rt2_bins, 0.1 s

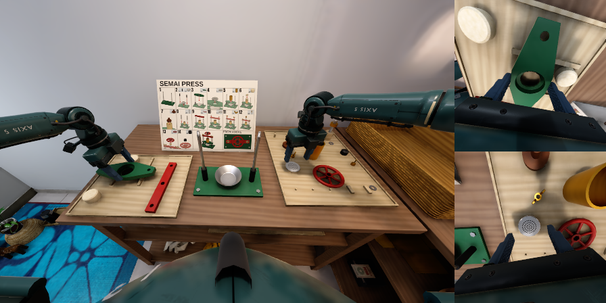R 528 -247 69, 0 -1 -100, 19 -98 1, 69. L 472 387 50, 0 -19 -98, 100 1 0, 76. Base. Head 2 42. Camera 114 3 465, 74 2 -67, 3 -100 0

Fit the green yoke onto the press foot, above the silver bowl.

0 128 128 128 128 128 128 96 124 117 141 128 128 128 102 128 128 128 128 128
